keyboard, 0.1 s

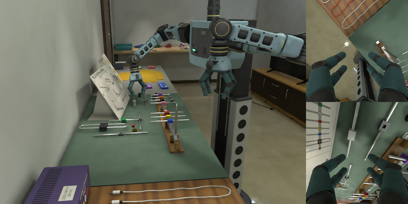R -107 487 1588, 13 96 -26, 93 -2 36, 50, tips 19 -33 131, 19 33 131, -19 33 131, -19 -33 132. L 224 265 859, 2 100 0, -82 2 57, 50, tips 19 33 131, 19 -33 131, -19 -33 131, -19 33 131. Base. Camera 579, 0 33 94, 100 1 0

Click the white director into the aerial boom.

R> a4 f9 w4 e3 L> x1
